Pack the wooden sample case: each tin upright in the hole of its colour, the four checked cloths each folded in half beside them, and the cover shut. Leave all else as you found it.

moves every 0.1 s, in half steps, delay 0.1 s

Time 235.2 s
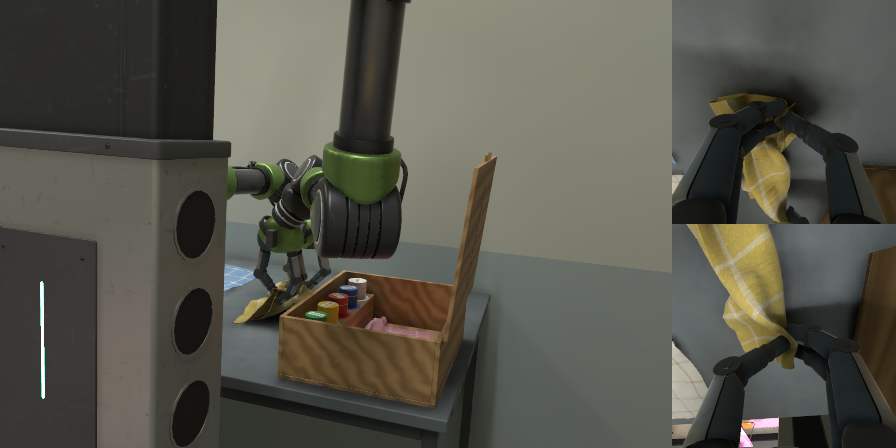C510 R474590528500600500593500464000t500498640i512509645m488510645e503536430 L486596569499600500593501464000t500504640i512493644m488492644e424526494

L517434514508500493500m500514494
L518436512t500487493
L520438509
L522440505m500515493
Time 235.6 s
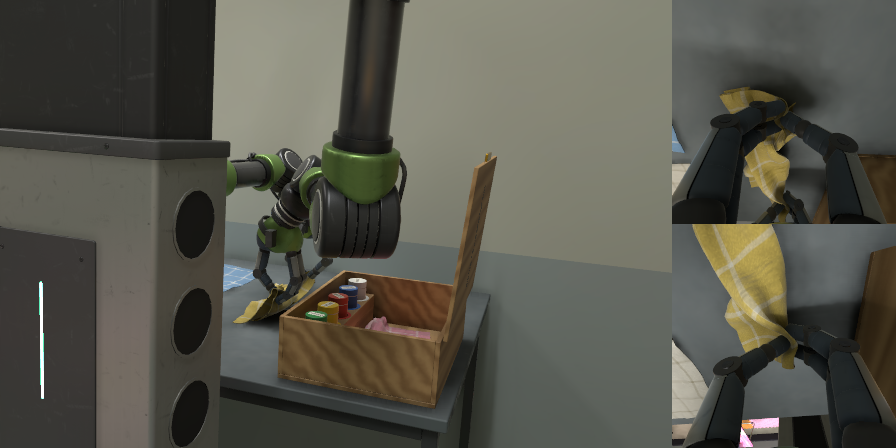C510 R474590528500600500593500464000t500498640i512509645m488510645e502536430 L487590569500600500593500464000t500505640i512493644m488493645e424526494

L523444504507500492500i500514494
L526446503
L529450502505502491500t500486493
L530450500
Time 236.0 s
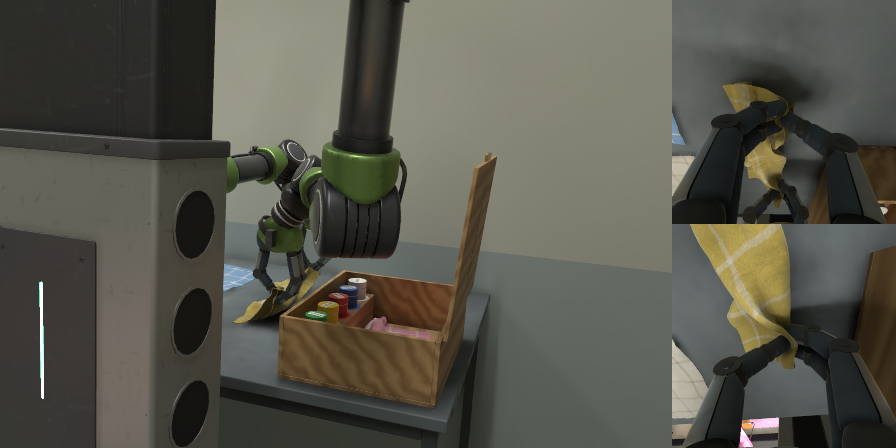C510 R474590528500600500593500464000t500498640i512509645m488510645e502536430 L490585567501600499593498464000t500505641i512493645m488493645e424526493

L530452500505500491500i500514493
L530454499
L529454498505500491500
L526458498
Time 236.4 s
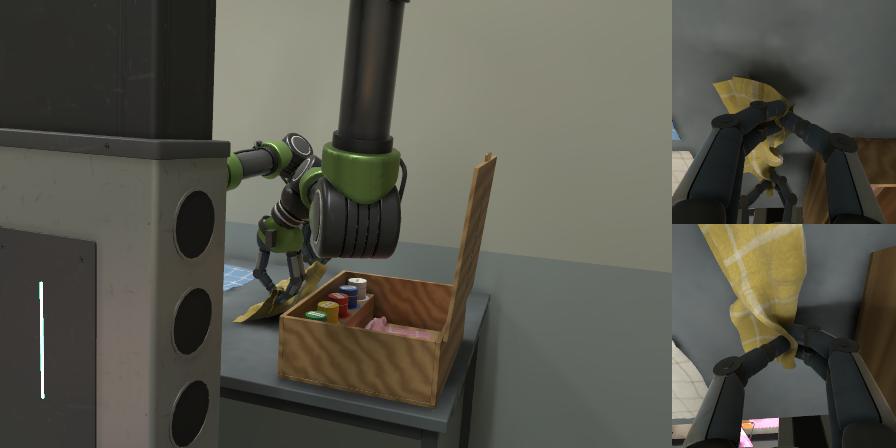C510 R474590528500600500593500464000t500498640i512509645m488510645e502536430 L494581566504600498593496464000t500505641i512493645m488493645e425526493

L522462501
L516468504506500494500
hold
hold
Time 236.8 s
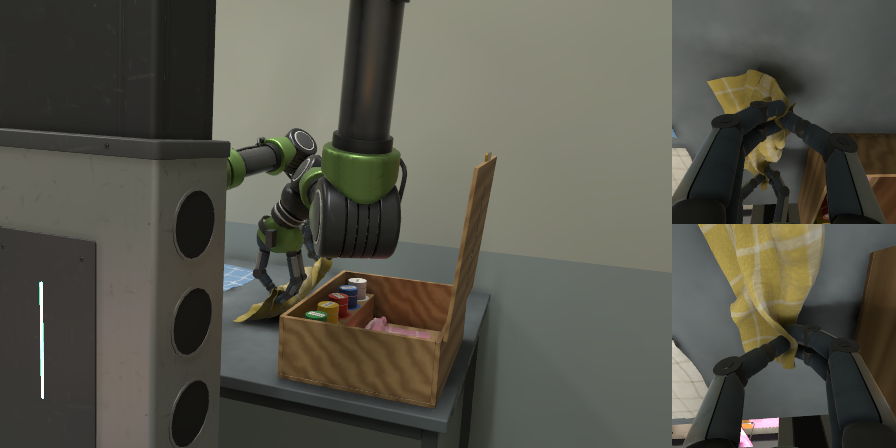C510 R474590528500600500593500464000t500498640i512509645m488510645e502536430 L496579565505600498593495464000t500505641i512493645m488493645e426526493

hold
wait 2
L510482506
R498502495 L514484503507500492500
L522488501506500490500
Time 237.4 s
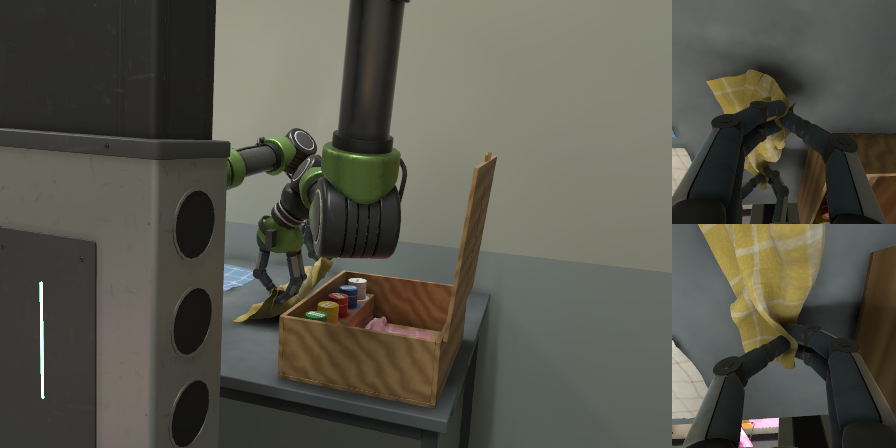C510 R474590528500600500593500464000t500498640i512509645m488510645e503536430 L496580565505600498593494464000t500505641i512493645m488493645e426525493

R499504493 L527492497504500489500
R499504493 L531494497504500489500
R501504494 L533494498504500489500
R501504494 L533494498505500487500
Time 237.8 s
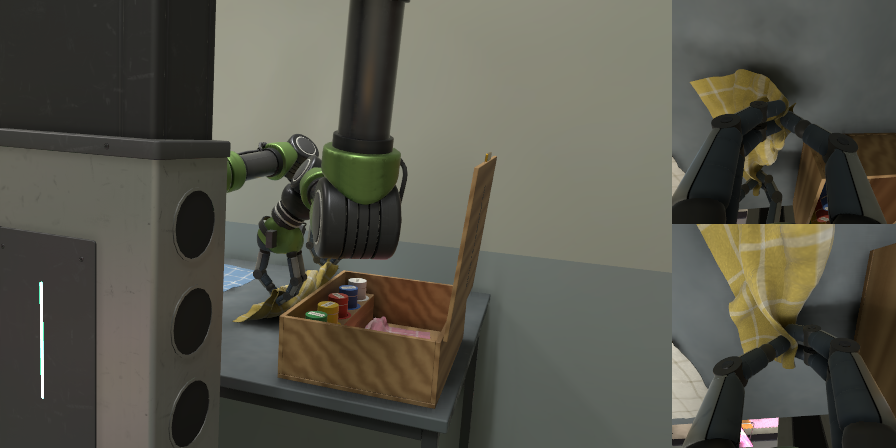C510 R474590528500600500593500464000t500498640i512509645m488510645e503536429 L500582563509599496593490464000t500505641i512493645m488493645e426525493

L533494498505500487500
L532492500505500487500
R498502495 L532492500505500487500
L533492502506500485500
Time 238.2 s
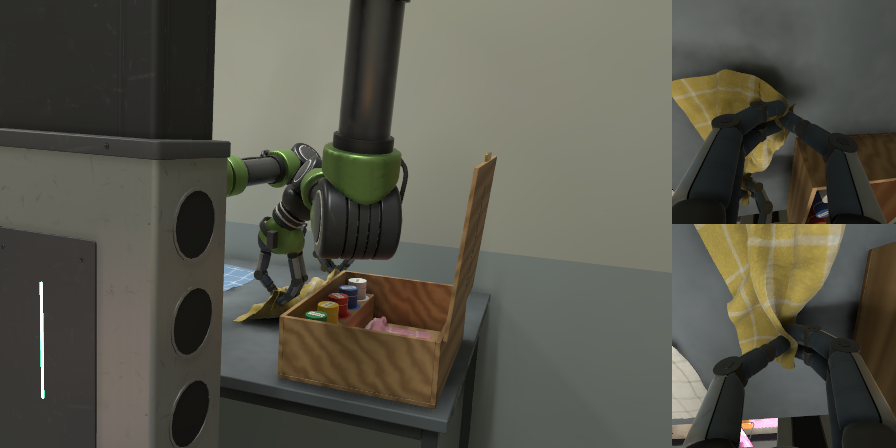C510 R475591527500600500593500464000t500498640i512509645m488510645e503536429 L504586561514599495592485464000t500505641i512493645m488493645e427525493

L532490504506500485500
L533490507506500485500
L535486508506500485500
L535486508509500484500
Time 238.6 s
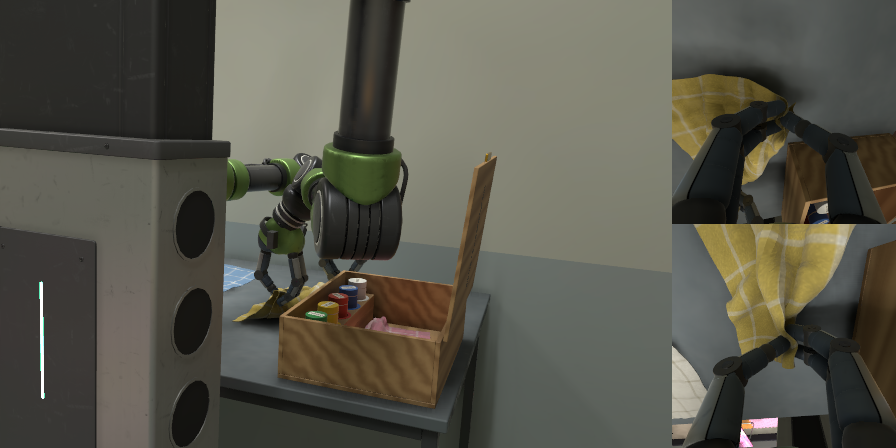C510 R475591527500600500593500464000t500498640i512509645m488510645e503536428 L507590559518598493592480465000t500505641i512493645m488493645e428525493

L536482509509500484500
L533476511509500484500
L531470515
L525464516511500488500
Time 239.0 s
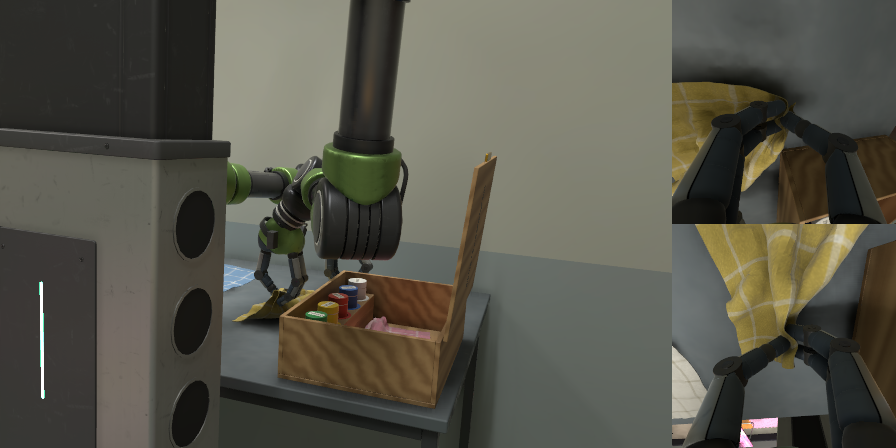C510 R475591527500600500593500464000t500498640i512509645m488510645e503536428 L510594558522597492591476465000t500505641i512493645m488493645e429524494

hold
hold
hold
hold
hold
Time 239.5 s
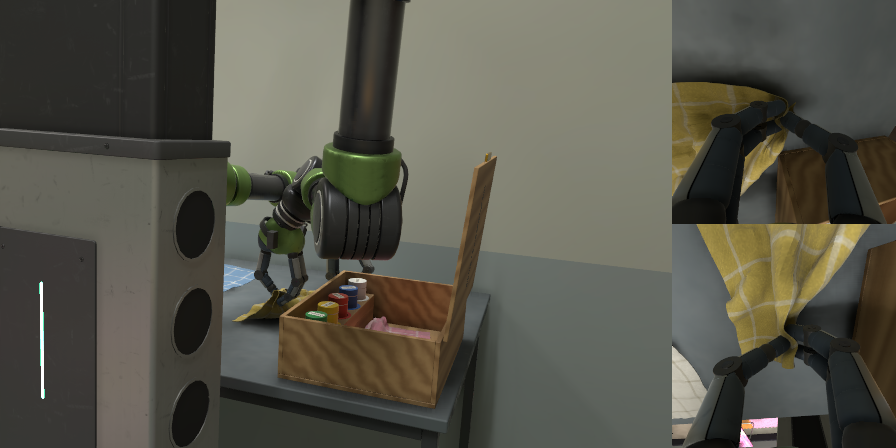C510 R475591527500600500593500464000t500498640i512509645m488510645e503536428 L511594558523597492591476465000t500505641i512493645m488493645e429524494

hold
R495504497
L518452521
R495502497
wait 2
Lt500489495i500511495m500511495
Lt500506501i500495499m500496499
Lt500525505i500478502m500478502
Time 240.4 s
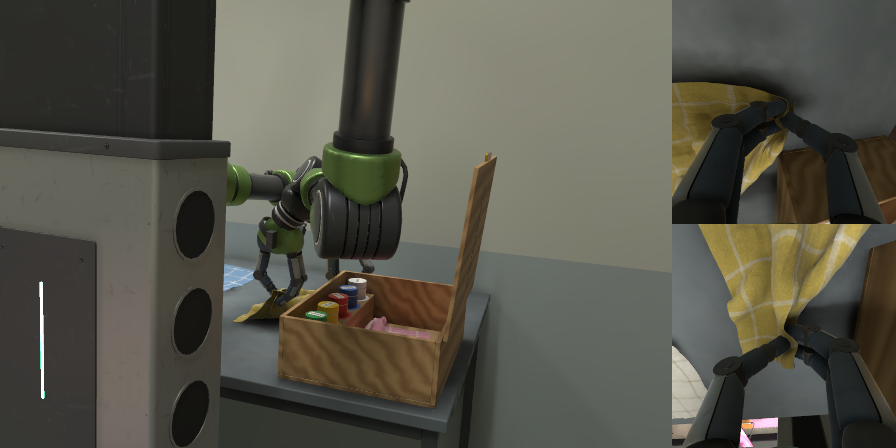C510 R474591527500600500593500464000t500498640i512509645m488510645e503536429 L511594558523597492591476465000t500505641i512493645m488493645e429524494

Lt500532505i500473502m500473502
Lt500526503i500476502m500476502
Li500487500m500487500
hold
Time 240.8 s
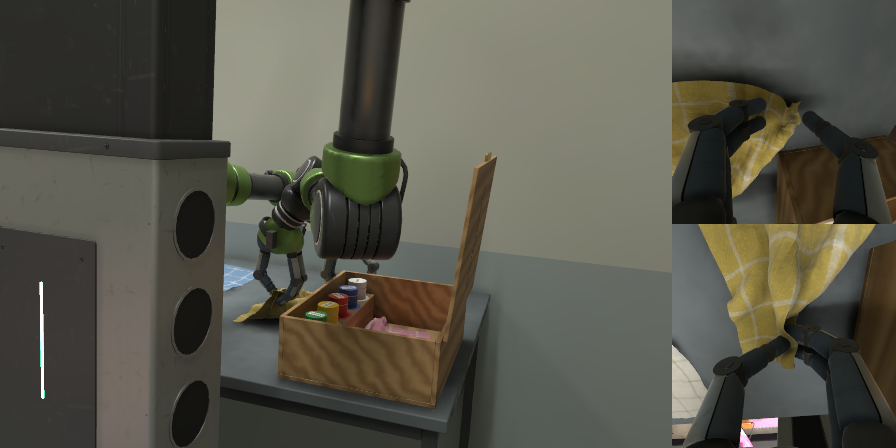C510 R474591527500600500593500464000t500498640i512509645m488510645e503536429 L511594558523597492591476465050t500535646i512467647m488467647e429524494

Lt500501500
hold
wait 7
L516448520511500492500
L513442518510500494500
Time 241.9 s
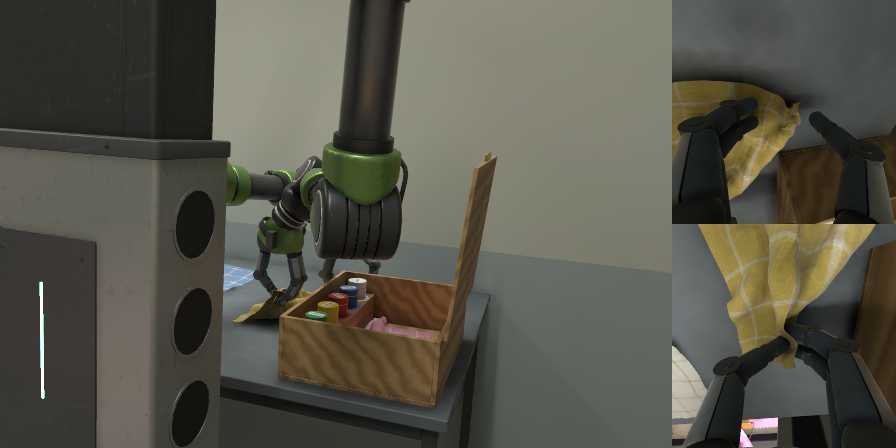C510 R474591527500600500593500464000t500498640i512509645m488510645e503536429 L511594558523597492591476465056t500537646i512464646m488464647e429524494

L510432519511500497500
L505428519512500500500
L497430521512502502500
L486440522512502507500
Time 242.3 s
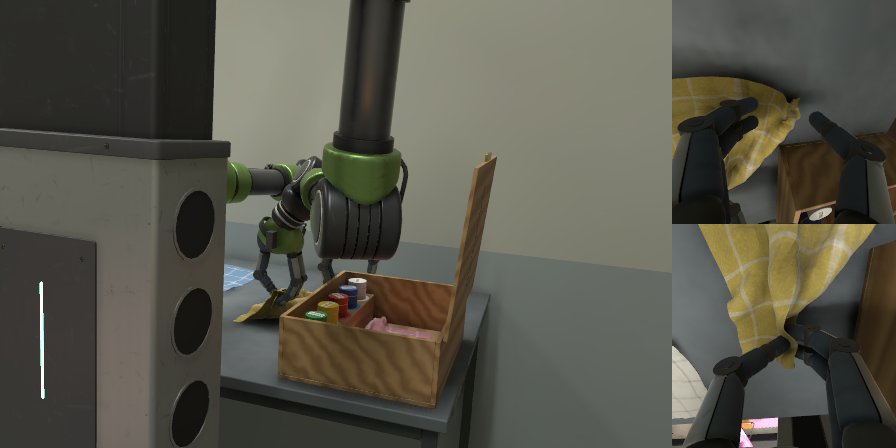C510 R474591527500600500593500464000t500498640i512509645m488510645e503536429 L509590558520598492591479465056t500537646i512464646m488464647e428525493

L477452526513500510500
L471462527515500510500
L469468526515500510500
L469472526515500510500
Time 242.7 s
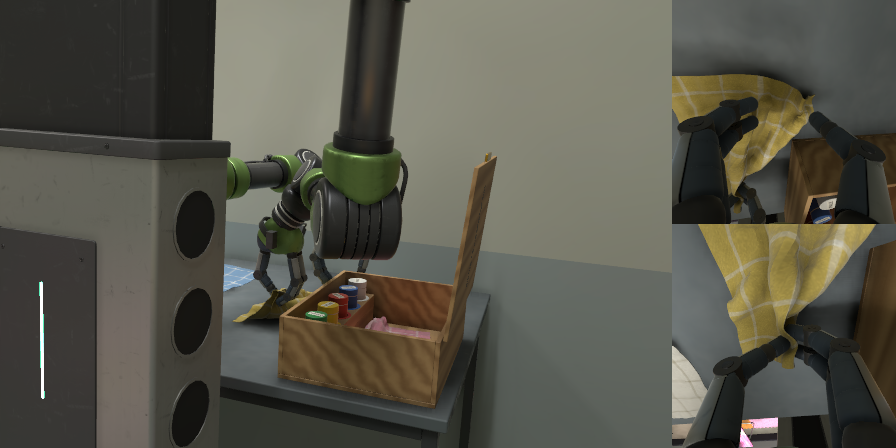C510 R474591527500600500593500464000t500498640i512509645m488510645e503536429 L503588560511599495593488464056t500537646i512464646m488464647e427525492

L468476525515500510500
L468476525513500510500
L473478524511500509500
L482476520510500506500
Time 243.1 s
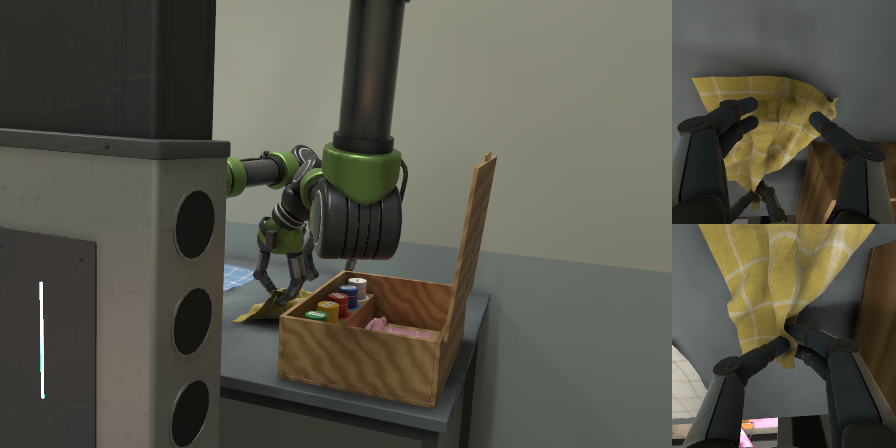C510 R474591527500600500593500464000t500498640i512509645m488510645e503536429 L496588563502600499593497464056t500537646i512464646m488464647e426526492

L493476517
hold
L505474512508500498500
L508474511
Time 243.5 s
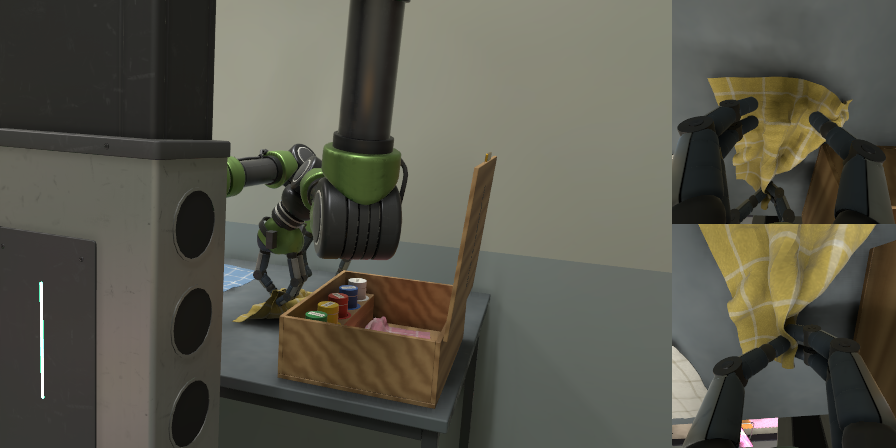C510 R474591527500600500593500464000t500498640i512509645m488510645e503536429 L494588564500600500593500464056t500537646i512464646m488464647e426526492

hold
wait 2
L513476510t500496500i500504500m500504500
L515478510t500495500i500505500m500505500
L517478511508502493500t500495500m500505500
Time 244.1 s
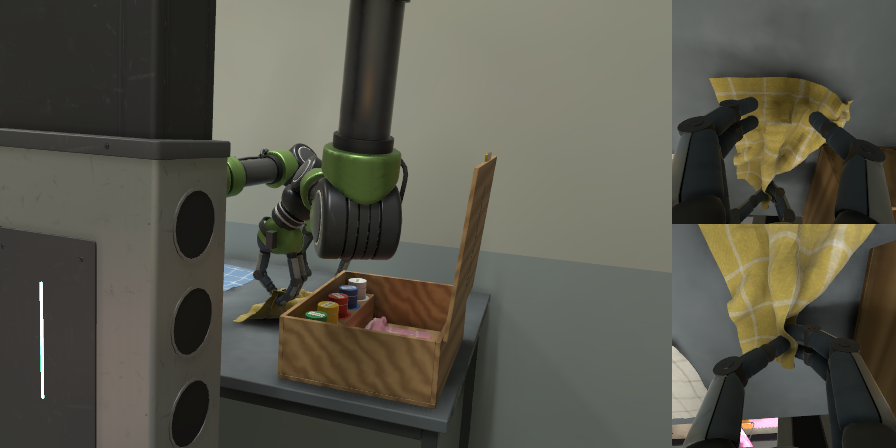C510 R474591527500600500593500464000t500498640i512509645m488510645e503536429 L494588564499600500593501464053t500535646i512465646m488465647e426526492

L518478512t500495500i500505500m500505500
L522480514t500496500i500505500m500505500
L522480514508502493500t500494498m500505499
L524478515510504494500t500499500m500502500
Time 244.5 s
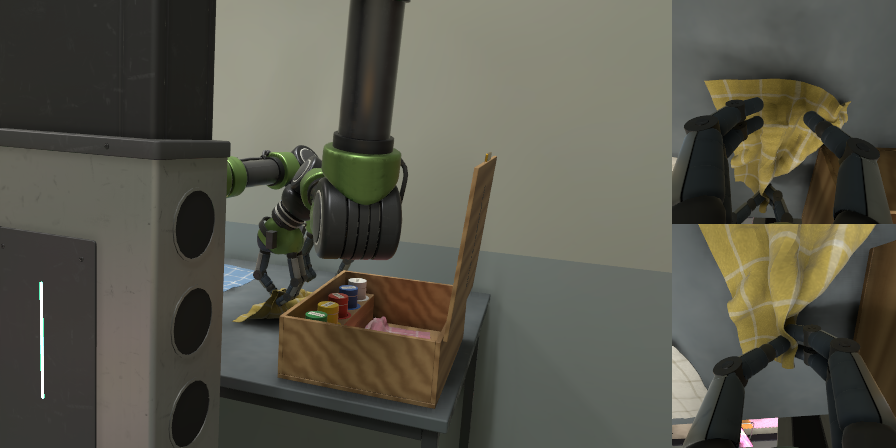C510 R474591527500600500593500464000t500498640i512509645m488510645e503536429 L496590564499600500593501463041t500530646i512471646m488471647e427525493

L524476515
L523474517t500501501
L521472516
hold
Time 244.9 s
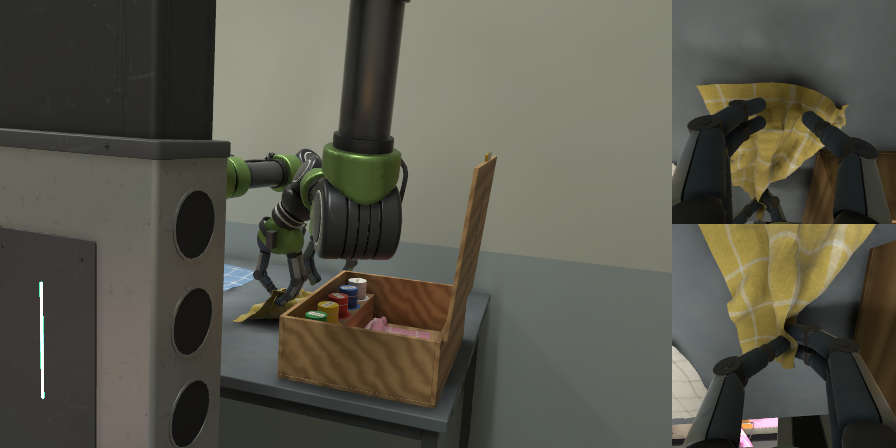C510 R474591527500600500593500464000t500498640i512509645m488510645e503536429 L497591564499600501592501461039t500529646i512472646m488472647e429524494

hold
hold
L514464517
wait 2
L515466518t500503500i500497500m500497500
L515468518
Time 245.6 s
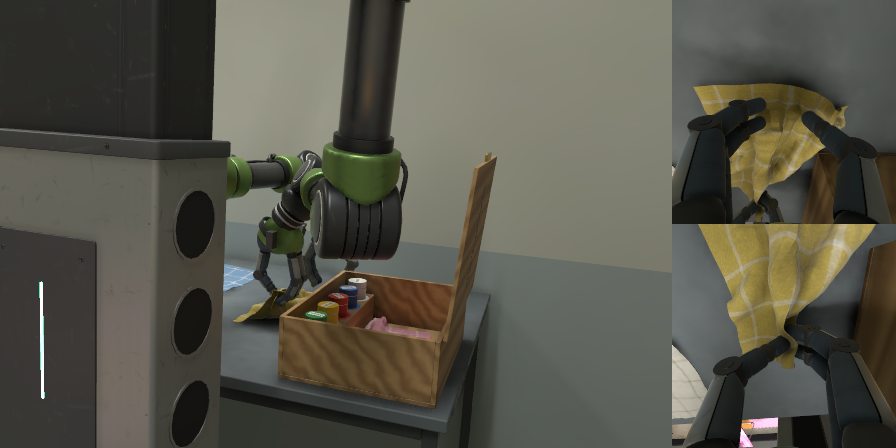C510 R474591527500600500593500464000t500498640i512509645m488510645e503536429 L498592564499600500592501461040t500529646i512472646m488472647e429524494

L517472519511502492500
L518474521
L518476521
L520474522
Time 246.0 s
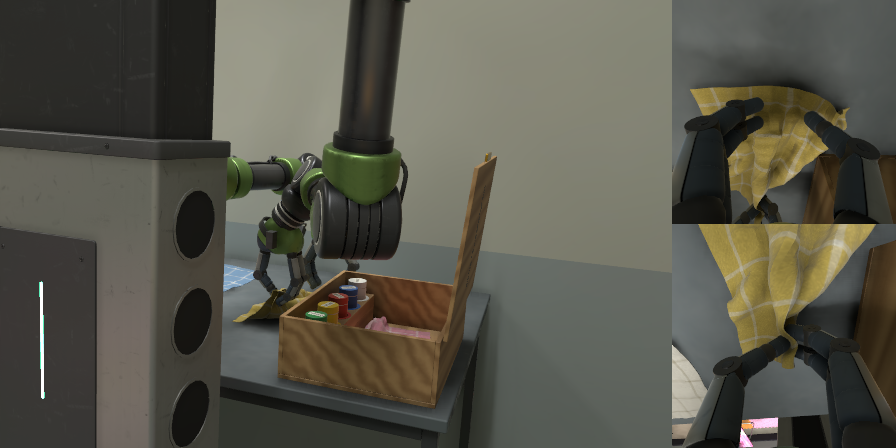C510 R474591527500600500593500464000t500498640i512509645m488510645e503536429 L498594564499600500592501461045t500531646i512470646m488470647e429524495

L521472523512500491500
L520470525
L522468526
hold
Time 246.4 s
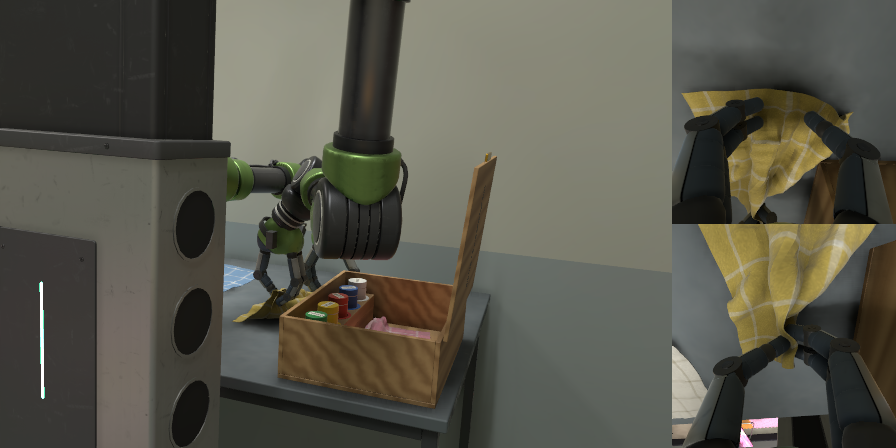C510 R474591527500600500593500464000t500498640i512509645m488510645e503536429 L498597564499600500592501461045t500531646i512470646m488470647e430523495

L520460525
hold
hold
hold
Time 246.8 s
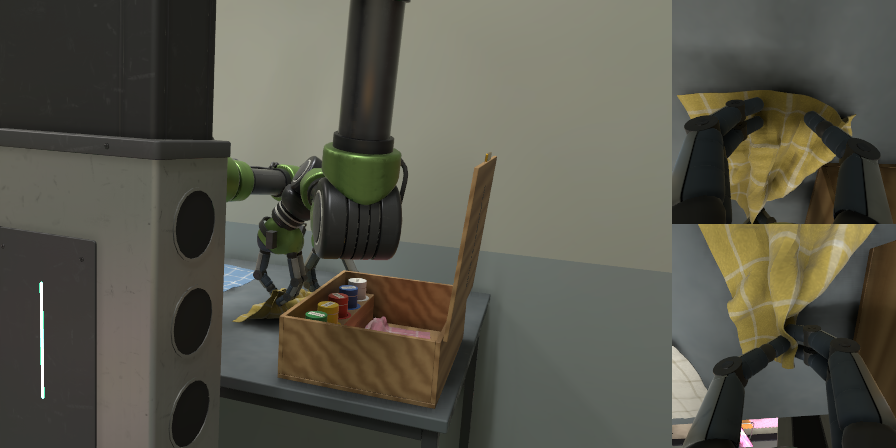C510 R474591527500600500593500464000t500498640i512509645m488510645e503536429 L498598564499600500592501461045t500531646i512470646m488470647e430523496

hold
L521452528
L521454528
L523456529515502490500
L523458529
L523458529
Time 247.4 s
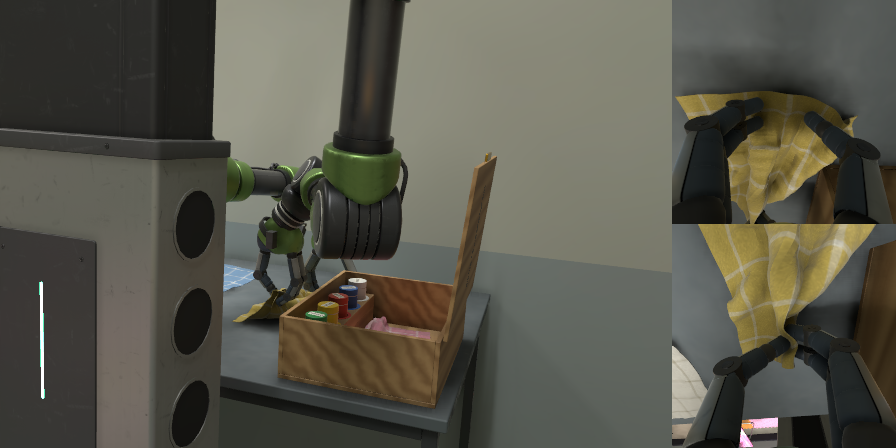C510 R474591527500600500593500464000t500498640i512509645m488510645e503536429 L498599564499600500592501460045t500531646i512470646m488470647e430523496

L525456530
L525454530514500487500
L524454531
hold
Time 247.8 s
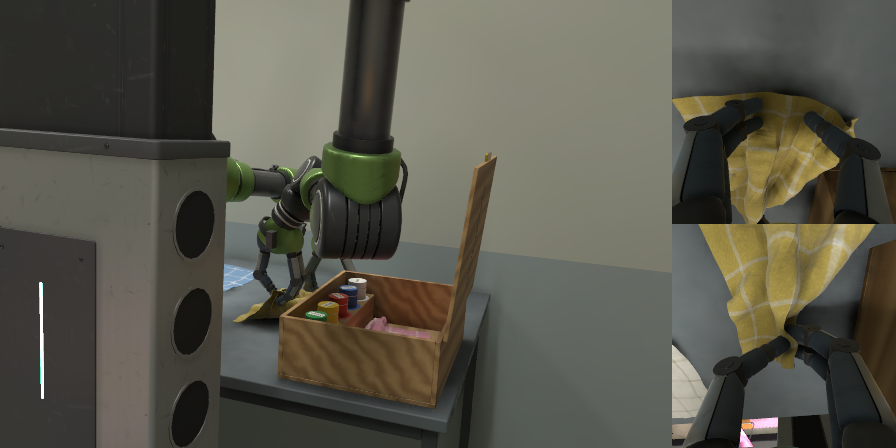C510 R474590527500600500593500464000t500498640i512509645m488510645e503536429 L498599564500600500592500460045t500531645i512469646m488469646e430523496

L524454531515500490500
hold
Lt500501501
Li500500501
hold
Lt500496501i500504501m500504501
Lt500496500
L525452530t500495500m500505500
Lt500499500i500505500m500506500
L525454530
Li500501500m500501500
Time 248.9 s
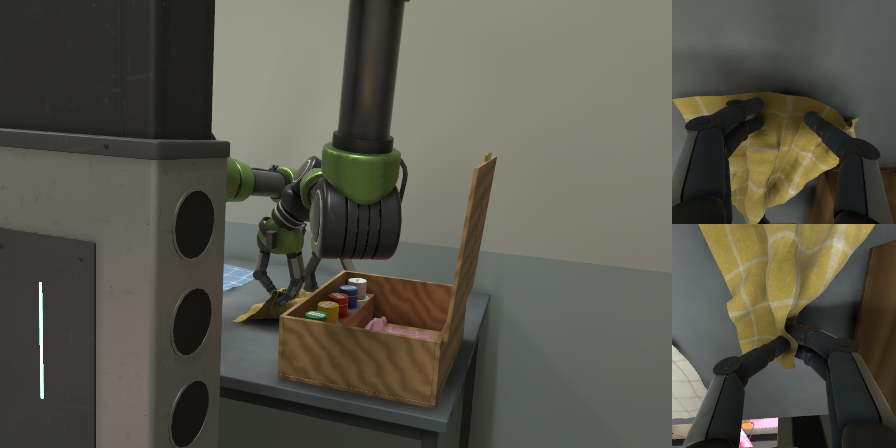C510 R474591527500600500593500464000t500498640i512509645m488510645e503536429 L498599564499600500592501460044t500532646i512470647m488471647e430523496

Lt500489497i500508498m500508498
Lt500479494i500515496m500515496
Lt500473490i500521494m500521493
Lt500480493i500520495m500521495
Lt500488496i500519496m500516496
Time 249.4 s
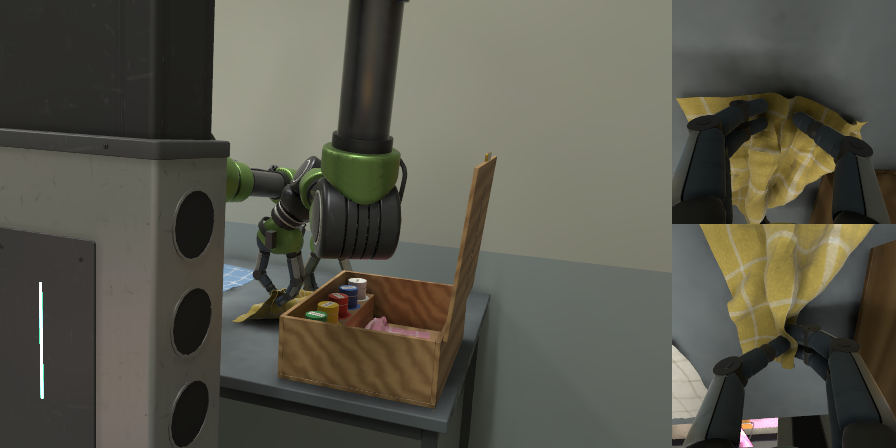C510 R474591527500600500593500464000t500498640i512509645m488510645e503536429 L497600564498600500592502460012t500510638i512478644m488484643e430523496

Lt500493499i500517497m500509498
Lt500495500i500516497m500507499
Lt500494499i500516497m500508499
Lt500493498i500517496m500509498
Lt500492497i500518496m500509497
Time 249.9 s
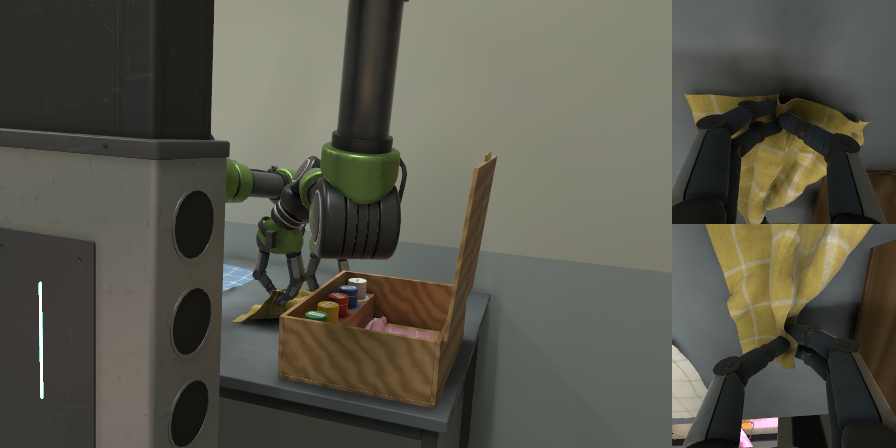C510 R474590527500600500593500464000t500498640i512509645m488510645e503536429 L497600564498600500592502461000t500504639i512484644m488493643e430523496

Li500518495m500510496
Lt500491496i500519495
hold
hold
Lt500491495m500511495
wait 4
L535446528t500491496
L533444527
L531442526512500486500
L527440526i500519494
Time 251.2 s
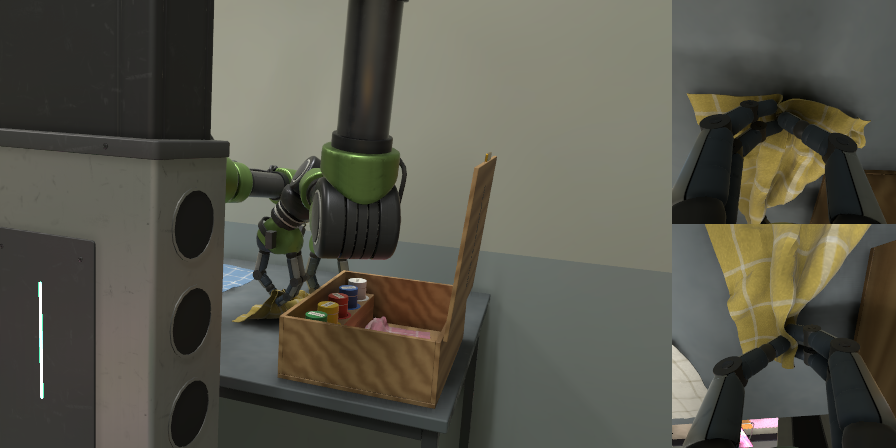C510 R474591527500600500593500464000t500498640i512509645m488510645e503536429 L497600564498600500592502461000t500501638i512488644m488494643e430523496

L526436528t500492496i500516495m500512495
Li500516494
Lt500490495m500512495
L519446527
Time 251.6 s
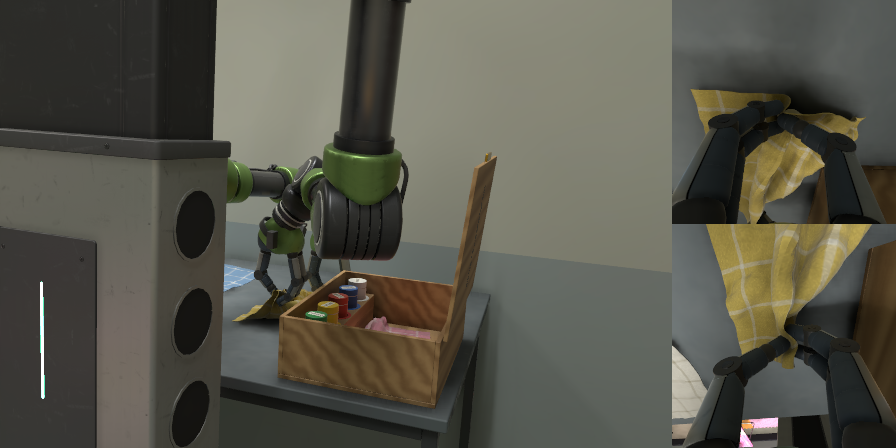C510 R475590527500600500593500464000t500498640i512509645m488510645e503536428 L498599564499600500592501461000t500502639i512491645m488496643e429524495

Lt500489494i500516493
hold
Lm500510495
hold
Lt500488494
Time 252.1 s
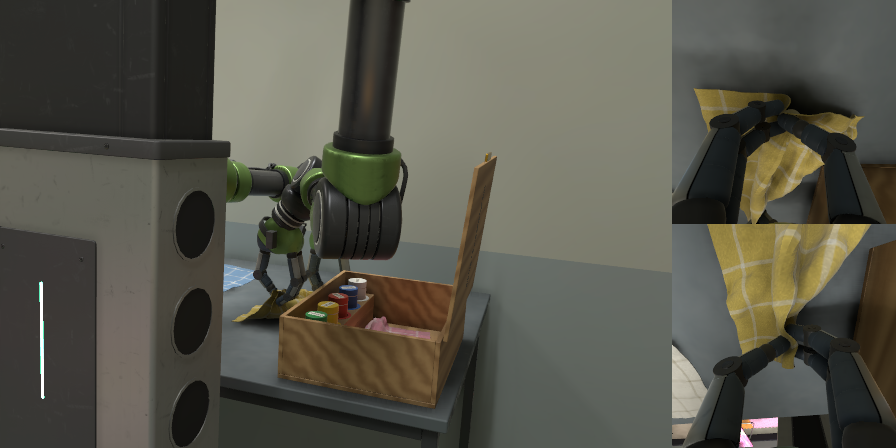C510 R474590527500600500593500464000t500498640i512509645m488510645e503536429 L498598564500600500592501461000t500502640i512491645m488497643e429524495

hold
L521450528
Lm500511495
hold
Li500517493
hold
Li500517492
Lt500487493m500511494
Lt500491495i500513493m500507495
Lt500507502i500499499m500492501
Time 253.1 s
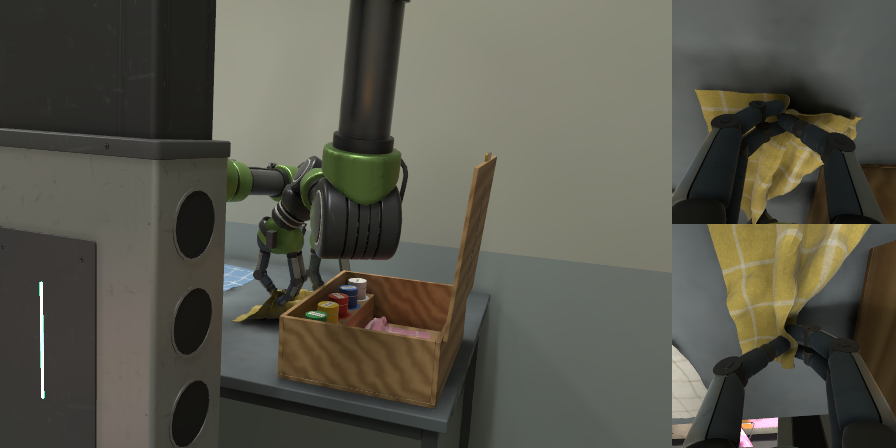C510 R474590527500600500593500464000t500498640i512509645m488510645e503536429 L498598564500600500592501461000t500502640i512492646m488498643e429523495

Lt500525505i500482501m500476503
Lt500531505i500477501m500471503
Lt500526503i500478501
Lt500513501i500488500
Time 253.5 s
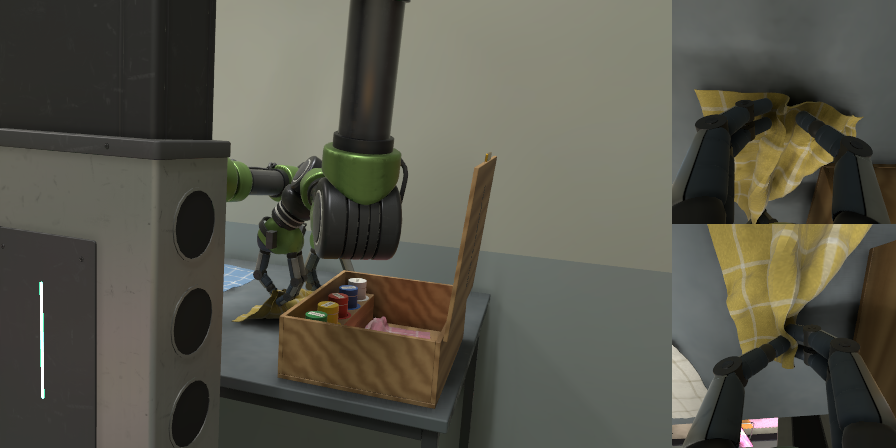C510 R474591527500600500593500464000t500498640i512509645m488510645e503536429 L498598564500600500592501461041t500530645i512472646m488472647e429523495

Li500495500
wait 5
L520450525
L520448525513500493500
L521444523
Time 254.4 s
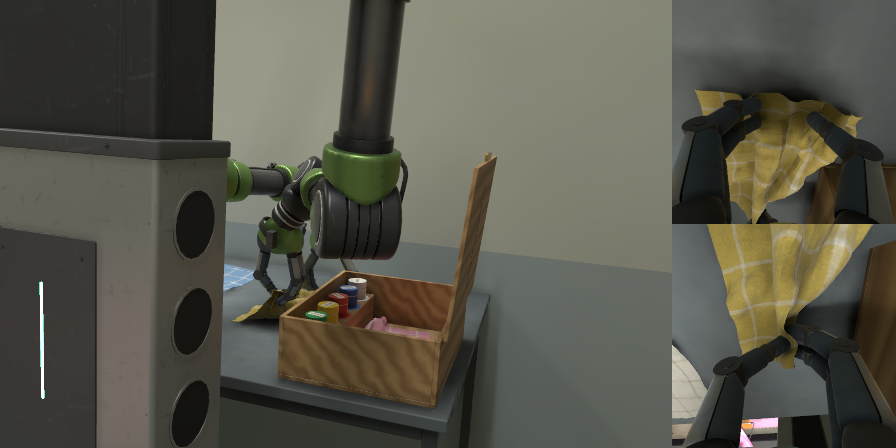C510 R474591527500600500593500464000t500498640i512509645m488510645e503536429 L498598564500600500592501461050t500534645i512467646m488467647e429523495

L525442521512500495500
L528446520
L531452519
L529458523
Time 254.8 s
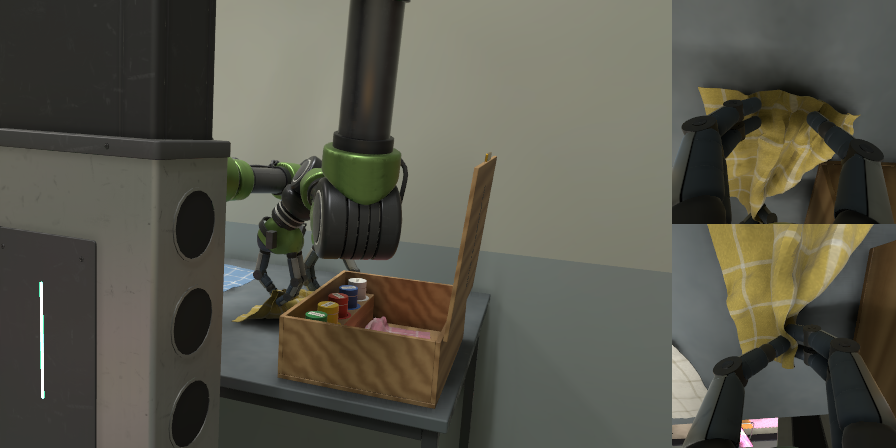C510 R474591527500600500593500464000t500498640i512509645m488510645e503536429 L498596564498600500592502461050t500534645i512467646m488467647e430523495

L528462524515500490500
L524464527
L524464527
L523462529
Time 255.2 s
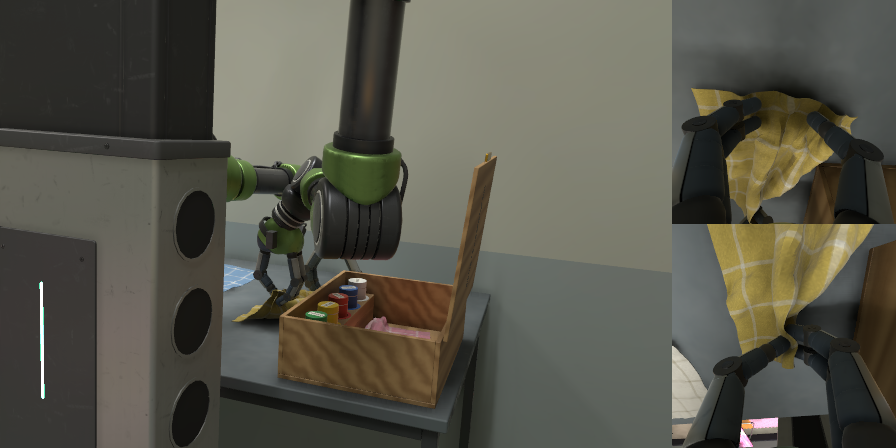C510 R474591527500600500593500464000t500498640i512509645m488510645e503536429 L499598564497600501592503461050t500534645i512467646m488467647e431523496

L525458530
hold
hold
Lt500500501
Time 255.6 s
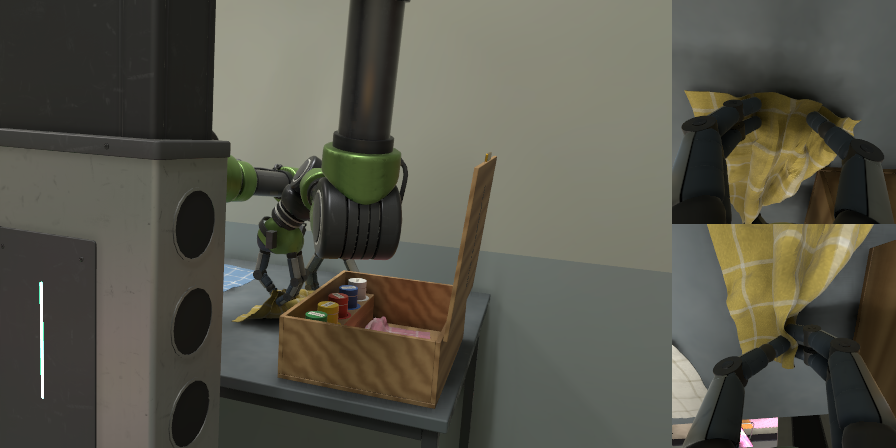C510 R474590527500600500593500464000t500498640i512509645m488510645e503536429 L499599564498600500592502461049t500534645i512467646m488467646e431522496

hold
hold
L524450531517502491500t500496500i500505500m500505500
hold
L522448530m500505500
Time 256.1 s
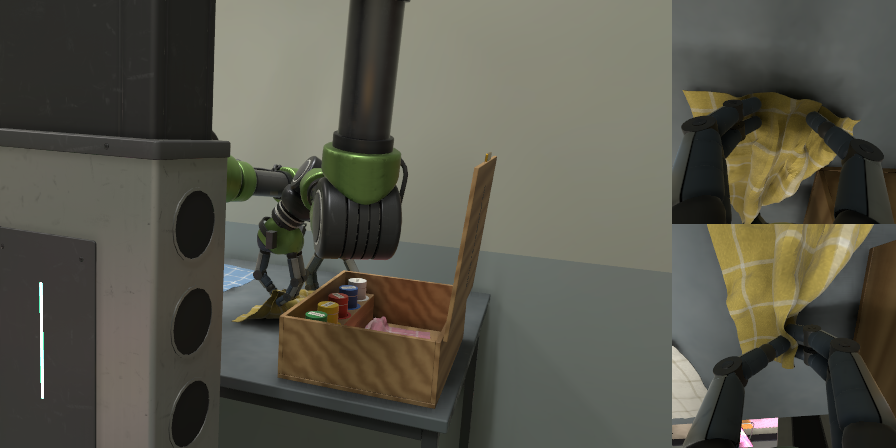C510 R474591527500600500593500464000t500498640i512509645m488510645e503536429 L500599564498600500592501461048t500533645i512468647m488469646e431522496

Lt500501500i500505500m500505500
Li500505500m500505500
Li500505500m500505500
L525448530i500505500m500505500
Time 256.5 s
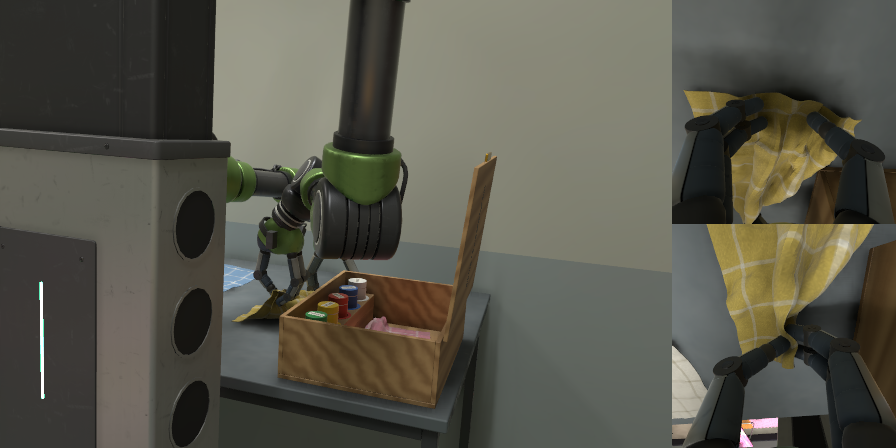C510 R474591527500600500593500464000t500498640i512509645m488510645e503536429 L499599564498600500592502461045t500535645i512470647m488476646e431523496

Lt500501501i500505500m500505500
Li500505500m500505500
Li500506500m500505500
Lm500505500
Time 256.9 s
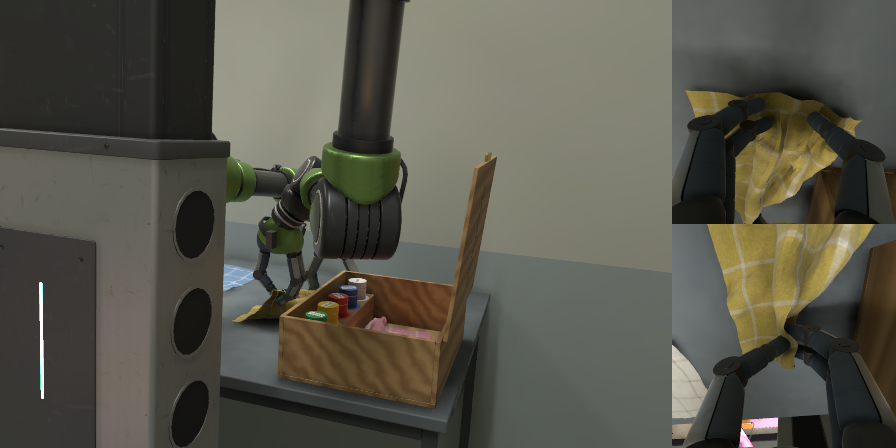C510 R474591527500600500593500464000t500498640i512509645m488510645e503536429 L499599564498600500592502461041t500535645i512472647m488482646e431523496

Li500506499m500505500
Li500501499m500505500
Lm500505500
Lm500505500
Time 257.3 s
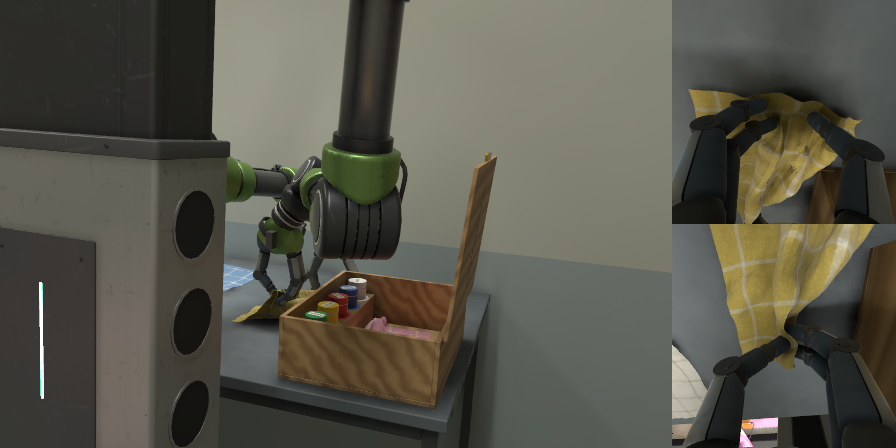C510 R474591527500600500593500464000t500498640i512509645m488510645e503536429 L499599564498600500592502461037t500534645i512473646m488487647e431523496

Lm500505500
Lm500506500
hold
Lt500495500i500503500m500505498
Lt500484497i500511498m500512495
Lt500474493i500518495m500518491
